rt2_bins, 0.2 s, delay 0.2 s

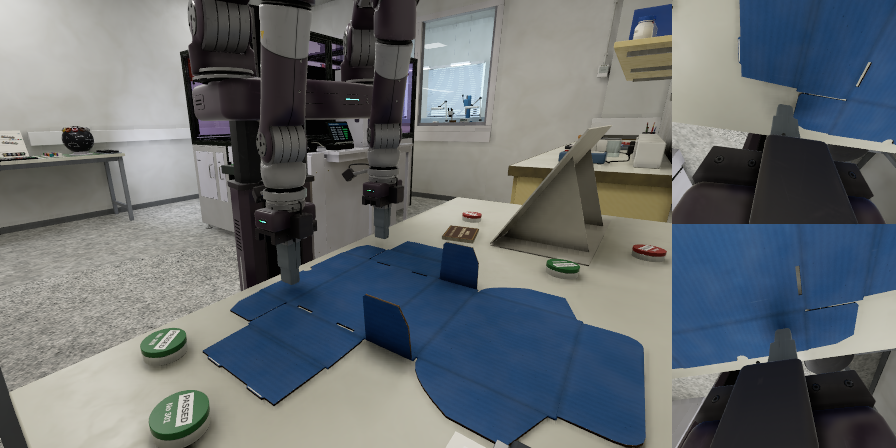R 317 -205 31, 0 0 -100, 23 -97 0, 0. L 248 79 34, -1 0 -100, 23 -97 0, 0. Base. Camera 809 -464 283, -77 57 -28, 59 80 -2

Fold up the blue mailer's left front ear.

0 129 128 123 128 128 128 255 129 126 123 128 128 128 255 128 128 128
